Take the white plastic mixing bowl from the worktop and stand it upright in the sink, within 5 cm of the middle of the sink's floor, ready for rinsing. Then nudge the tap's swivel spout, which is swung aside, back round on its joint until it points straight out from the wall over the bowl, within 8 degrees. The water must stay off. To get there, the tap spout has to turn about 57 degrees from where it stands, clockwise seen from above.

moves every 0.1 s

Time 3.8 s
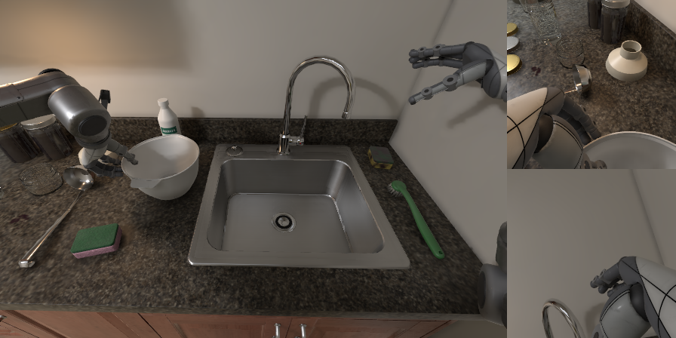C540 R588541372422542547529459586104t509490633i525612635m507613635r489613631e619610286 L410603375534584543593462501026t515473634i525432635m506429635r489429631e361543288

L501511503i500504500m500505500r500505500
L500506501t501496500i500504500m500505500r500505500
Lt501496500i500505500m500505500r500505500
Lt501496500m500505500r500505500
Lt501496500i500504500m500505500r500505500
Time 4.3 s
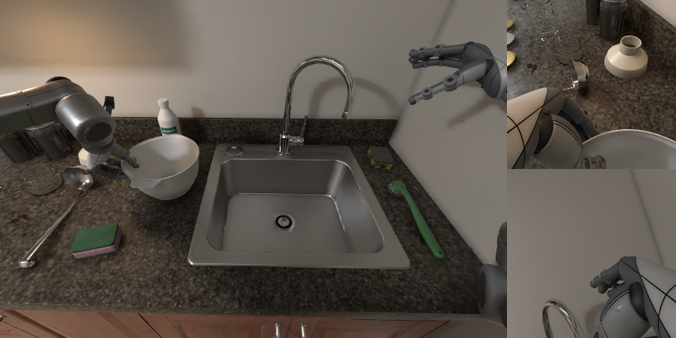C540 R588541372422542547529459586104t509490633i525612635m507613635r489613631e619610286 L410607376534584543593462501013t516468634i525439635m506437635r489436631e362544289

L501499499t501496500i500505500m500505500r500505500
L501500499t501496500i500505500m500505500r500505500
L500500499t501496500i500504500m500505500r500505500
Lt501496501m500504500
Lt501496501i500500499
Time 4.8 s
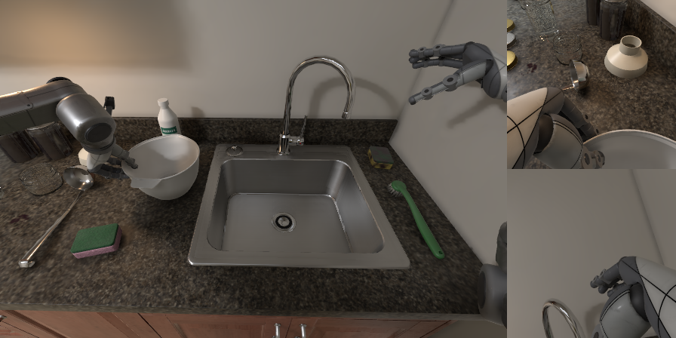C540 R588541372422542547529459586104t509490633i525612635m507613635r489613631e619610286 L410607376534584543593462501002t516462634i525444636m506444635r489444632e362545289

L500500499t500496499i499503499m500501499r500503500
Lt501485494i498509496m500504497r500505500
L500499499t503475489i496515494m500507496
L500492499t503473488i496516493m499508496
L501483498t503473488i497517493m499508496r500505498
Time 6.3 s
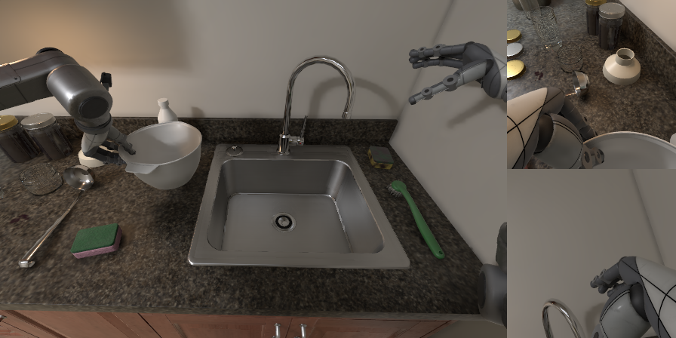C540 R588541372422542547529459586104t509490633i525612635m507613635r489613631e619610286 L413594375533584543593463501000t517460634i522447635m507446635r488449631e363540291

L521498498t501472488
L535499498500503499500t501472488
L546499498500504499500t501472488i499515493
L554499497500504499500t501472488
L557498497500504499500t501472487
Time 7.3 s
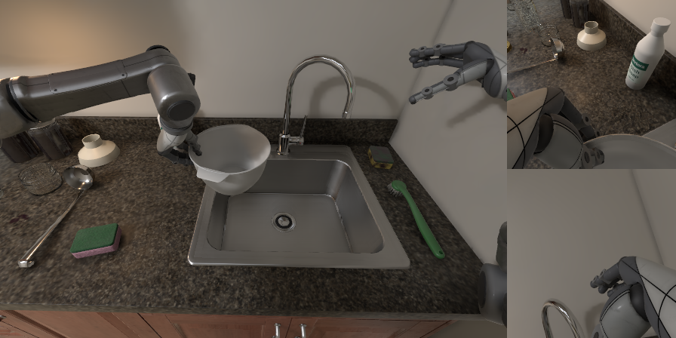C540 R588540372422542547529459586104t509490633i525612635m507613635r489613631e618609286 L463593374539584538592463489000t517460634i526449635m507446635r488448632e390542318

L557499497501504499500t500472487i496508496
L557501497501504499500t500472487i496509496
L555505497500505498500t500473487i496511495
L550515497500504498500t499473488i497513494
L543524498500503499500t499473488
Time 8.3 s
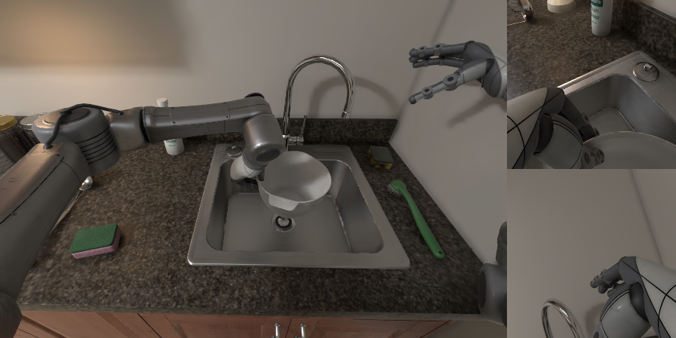C540 R587541372422542547529459586104t509490633i525612635m507613635r489613631e618609286 L504618372543584534590463479000t517460633i524447635m507446635r489449631e424557332

L498546499t499473488
L498545499t499473488
L499544498t499473488
L498537498t499473488
L498529499t499473488i498512495
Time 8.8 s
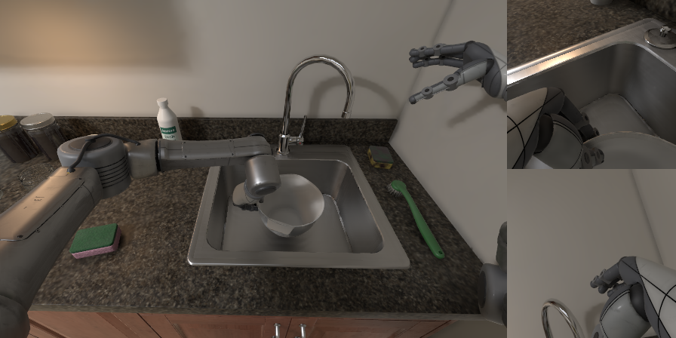C540 R587541372422542547529459586104t509490633i525612635m507613635r489613631e618609286 L504642372543584534590463478000t517460633i524447635m507446635r489449631e426570330

L498521499t499473488
L499514498t499473488
L499506498t499473488i497511495
L499501499t498473488
Lt498473488
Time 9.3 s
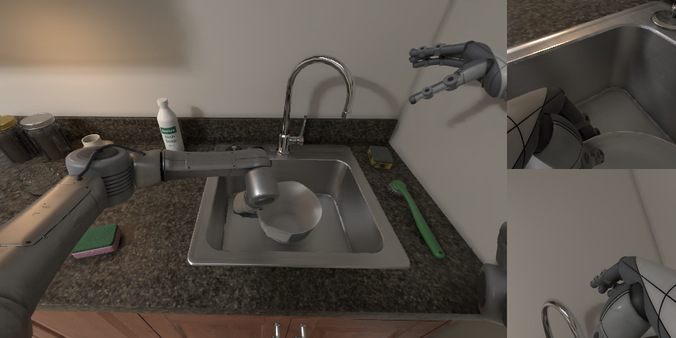C540 R587540372422542547529459586104t509490633i525612635m507613635r489613631e618609286 L503649372543584534590463478000t517460633i525447635m507446635r489449631e427574329

Lt498473488i497510496
Lt498473488
Lt498473488
Lt498473488
L498498499t498473488i497511495
Lt498473488
Lt498473488
Lt498473488i496509496
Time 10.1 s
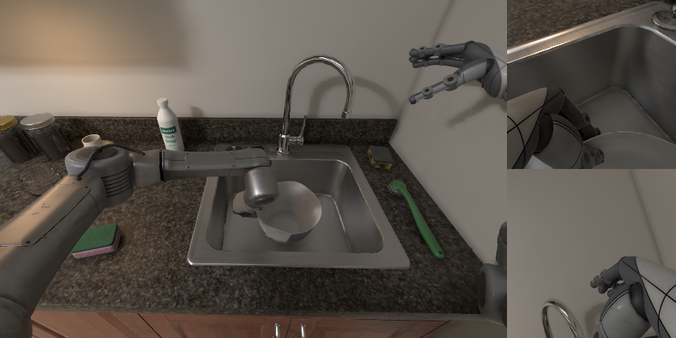C540 R587541372422542547529459586104t509490633i525612635m507613635r489613631e618609286 L503649372543584534590463478000t517460633i526447635m507446635r489448631e427574329

Lt498473488
L499499499500500500500t499486495i498505498m500504498r500503499
L499497499t500501500i501501500m500501500r500499500
Li502500500m500499500
L499497499r500499500
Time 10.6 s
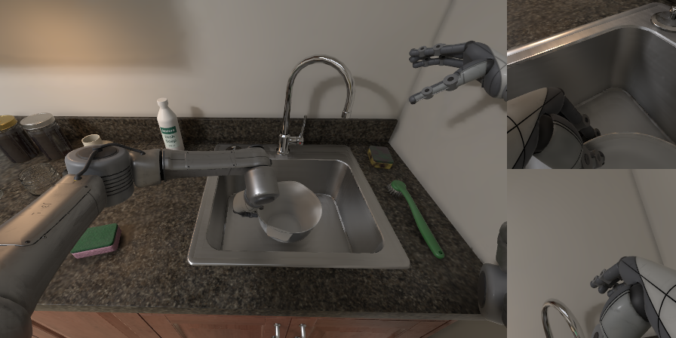C540 R587540372422542547529459586104t509490633i525612635m507613635r489613631e618609286 L503649373543584534590463478000t516463634i526447635m507445635r489448631e427574330

Lt500500499i501496501m500498500r500499500
Li500497500m500498500r500498500
L499498499t500503499i501492499m500495500r500494500
Lt499508500i500484498m500489500r500493500
L499493498t498511501i500477498m500488500r500481501e499502499
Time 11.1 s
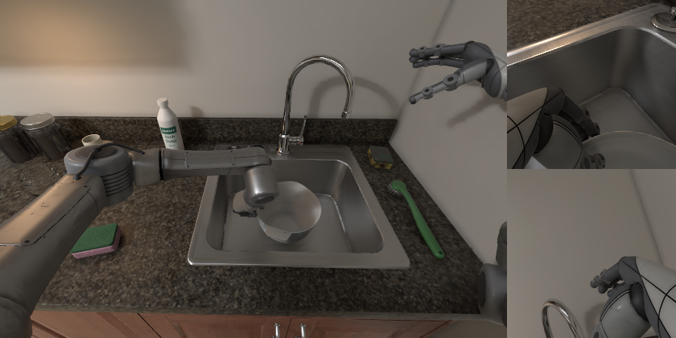C540 R587541372422542547529459586104t509490633i525612635m507613635r489613631e618609286 L503648373543584534590463478015t516468633i526437634m507437635r489441631e426574330

L497485497t498511501i500479499m500487500r500486500
L496473495t498511500i499488501m500487500r500485500
L495463494t498510500i499493501m500487500r500491499
L499456495502503502500t498511500i499493501m500488500r500489500
L503456498504508506500t498511500i499491500m500489500r500488500
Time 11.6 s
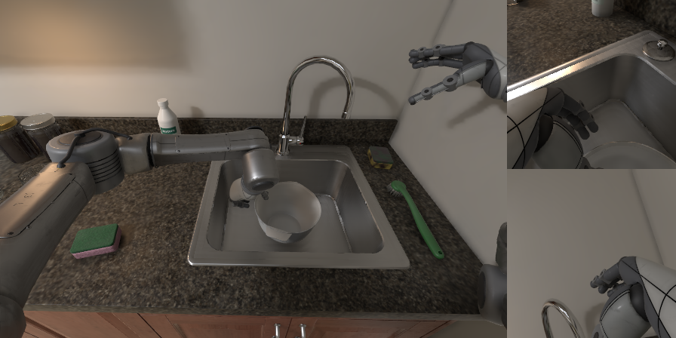C540 R587541372422542547529459586104t509490633i525612635m507613635r489613631e618610286 L502632371542584535590465475051t513484634i525416635m507417635r489420631e423566330

L509460500506513509500t498511500i500490500m500489500r500487500
L512466502507515510500t498511500i500490501m500489501r500486500
L513472503508515510500i500492501
L513474504508514510500t499503500m500495500
L513474504508515510500
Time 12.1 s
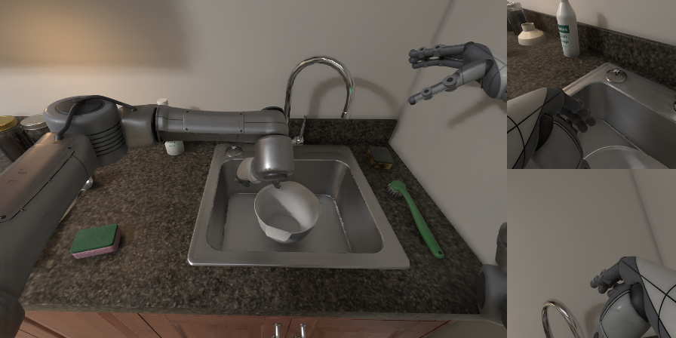C540 R587541372422542547529459586104t509490633i525612635m507613635r489613631e618610286 L509616373536586536585486449076t511496634i525404636m507404636r489404632e430552333

L513474503508515510500t500498500
L513474503508515510500
L513474503508515510500
L513474504509515510500t500499500
L513475503509515510500
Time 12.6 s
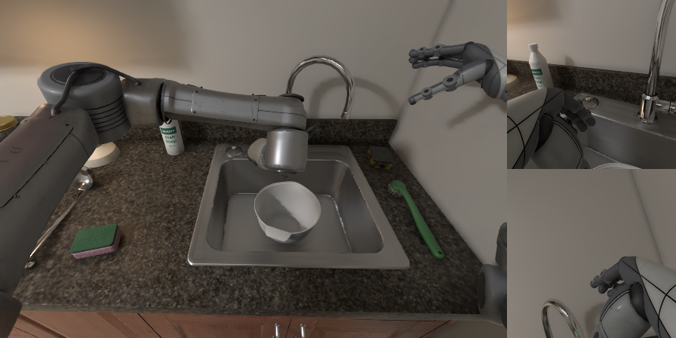C540 R587541372422542547529459586104t509490633i525612635m507613635r489613631e618610286 L516603375530587539567510427075t511495634i525404636m507404635r489404632e435539333

L513474503508515510500
L513474503508514510500
L513474504508514510500
L513475503508515510500
L512474503508515510500
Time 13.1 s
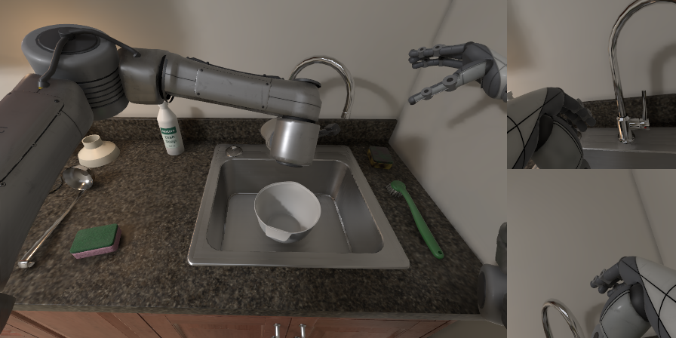C540 R587541372422542547529459586104t509490633i525612635m507613635r489613631e618610286 L523590378524586545542532415075t511495634i525404636m507404635r489404632e439527331

L512473503508515510500
L514471504508515510500
L515471504508515510500
L515470504508515510500
L516468504508515510500
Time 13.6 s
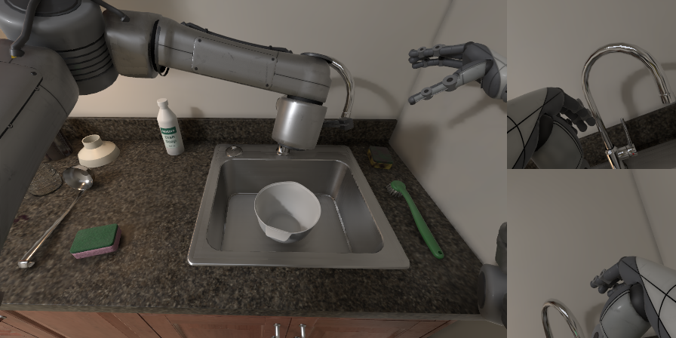C540 R587541372422542547529459586104t509490633i525612635m507613635r489613631e618610286 L531575381521584551510550414075t511495634i525404636m507404635r489404632e441516327

L517464505508515509500
L518462506508515509500
L520460506508515509500
L521459506509515510500
L521458506509515510500
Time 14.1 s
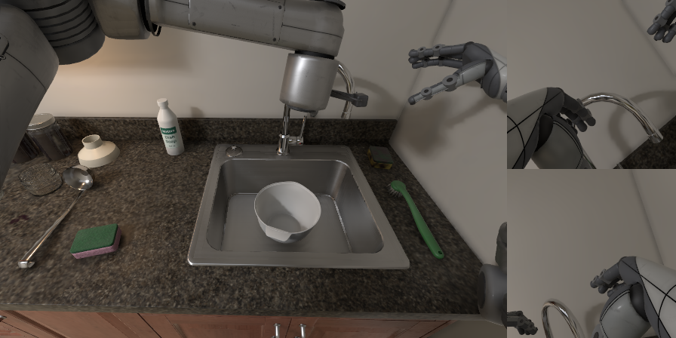C540 R587541372422542547529459586104t509490633i525612635m507613635r489613631e618610286 L542555385520580557477561424075t511495634i525404636m507404635r489404632e443504322

L520458506508515509500
L520461508508516509500
L520468510508516509500
L519481515508515509500
L517497521508514509500
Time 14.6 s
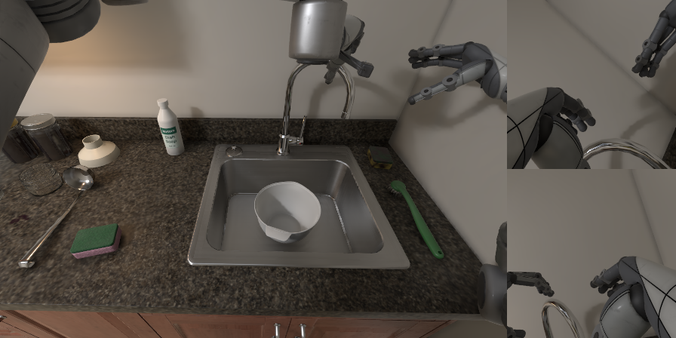C540 R587541372422542547529459586104t509490633i525612635m507613635r489613631e618610286 L553539392522575562447563443075t511495634i525404636m507403635r489404632e446498319

L515513526507513508500
L512524527506512507500
L508526524505510505500
L505521517503507504500
L502514510502504502500
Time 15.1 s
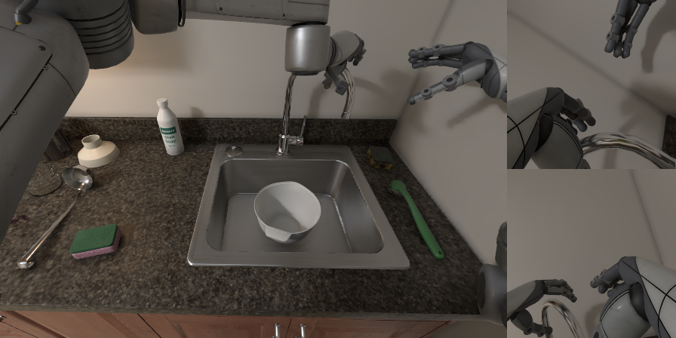C540 R587541372422542547529459586104t509490633i525612635m507613635r489613631e618610285 L559550403525572565431560459075t511495634i525404636m507403635r489404632e453506322

hold
hold
hold
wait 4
L498500498
hold
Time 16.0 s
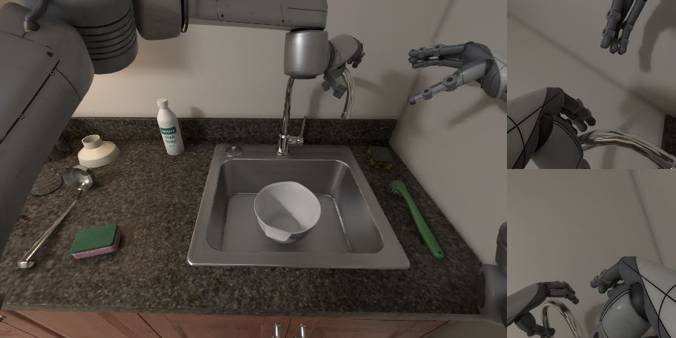C540 R587541372422542547529459586104t509490633i525612635m507613635r489613631e618610286 L559551404525572565431560460075t511495634i525404636m507403635r489404632e453507323

hold
hold
L494503495
L488506491500502500500
L481506486499506500500
L478503481499509500500
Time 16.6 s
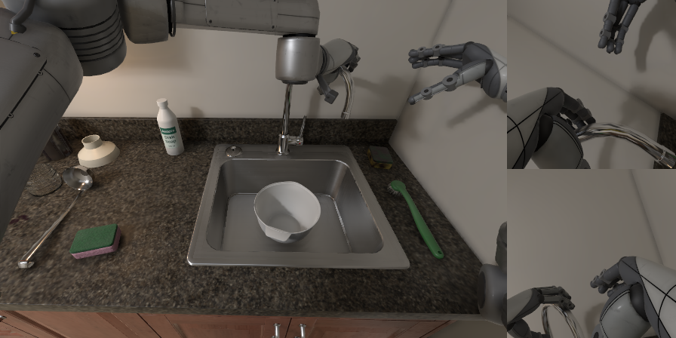C540 R587541372422542547529459586104t509490633i525612635m507613635r489613631e617610286 L555553401527572564429560462075t511495634i525403636m507403635r489403632e446508324

L474500479498512501500
L471500479498514501500m499501500
L469499482498515501500m499502500
L468499484498515501500
L467499487498515501500m500501500
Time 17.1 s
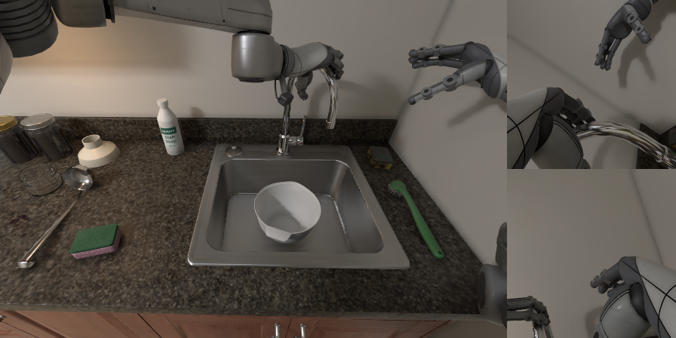C540 R587541372422542547529459586104t509490633i525612635m507613635r489613631e618610286 L542553392540574554421558480075t511495634i525403636m506404635r489402631e431501320

L466499490497515502500
L467499494498513502500r499502500
L470498496498510501500r499503500
L475499498
L481499499499502501500
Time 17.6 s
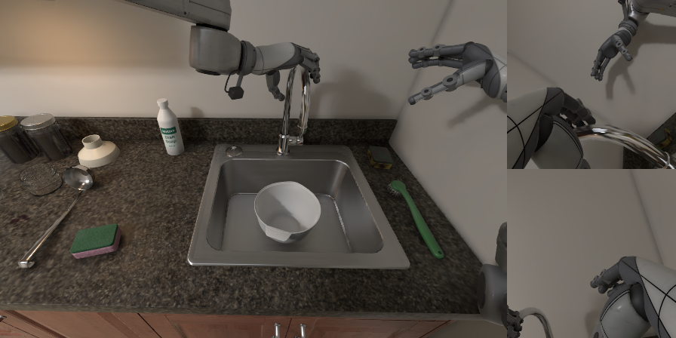C540 R587541372422542547529459586104t509490633i525612635m507613635r489613631e618610286 L527553389549576543418556494074t511495634i525403636m506404635r488402631e425493314

L489499499r500503500
hold
hold
L499499499
L498498498t500503500i500498500m500497500r500498500
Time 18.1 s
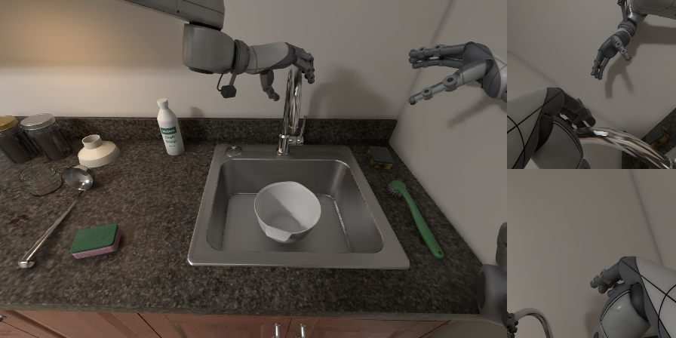C540 R587541372422542547529459586104t509490633i525612635m507613635r489613631e618610286 L525553389548576543417556494074t511495634i525403636m506404635r488404631e424492313

L498491496t499506500i500494500m500493500r500494500
L498482492t499509500i500491500m500490500r500489500
L496470487r500490500
L491462482r500495500
L481458478
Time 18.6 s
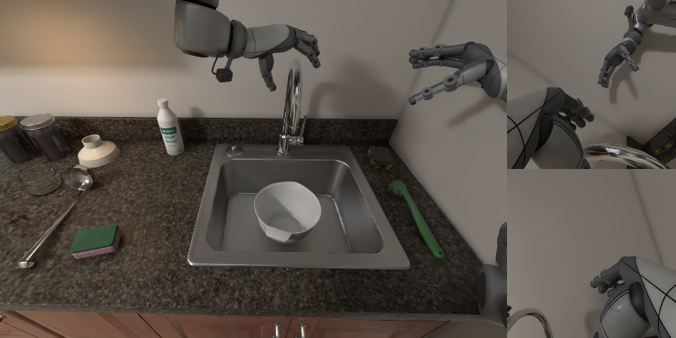C540 R587541372422542547529459586104t509490633i525612635m507613635r489613631e618610285 L523542384549576543417556494093t510504634i525394636m506394635r488393631e423484306

L473460476
L470464478
L473469480
L479476485
L486483490
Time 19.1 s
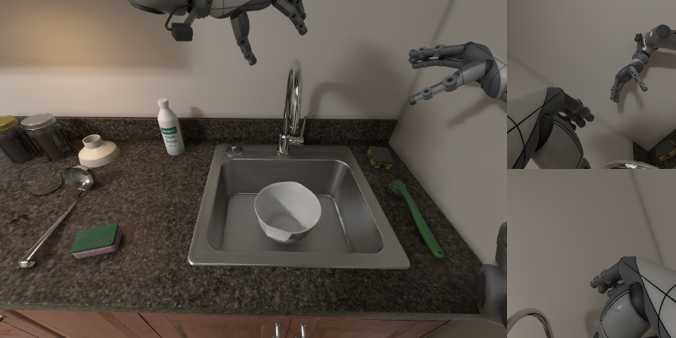C540 R588541372422542547529459586104t509490633i525612635m507613635r489613631e618610286 L511525374549576543417556494094t510504634i525394636m506394635r488393631e415472290

L493491495
L497497497
hold
hold
hold
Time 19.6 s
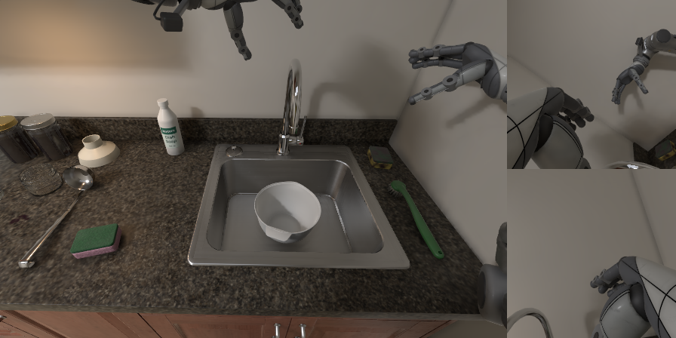C540 R587541372422542547529459586104t509490633i525612635m507613635r489613631e618610286 L509523373548576543417556494094t510504634i525394636m506394635r488393631e414471287

hold
hold
hold
hold
hold
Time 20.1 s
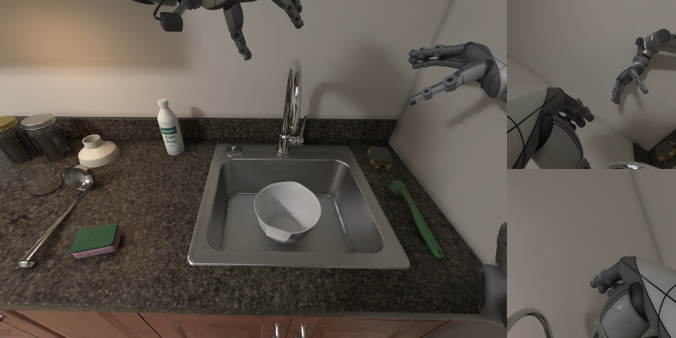C540 R588541372422542547529459586104t509490633i525612635m507613635r489613631e618610286 L509523373548576543417556494094t510504634i525394636m506394635r488393631e414471287

done
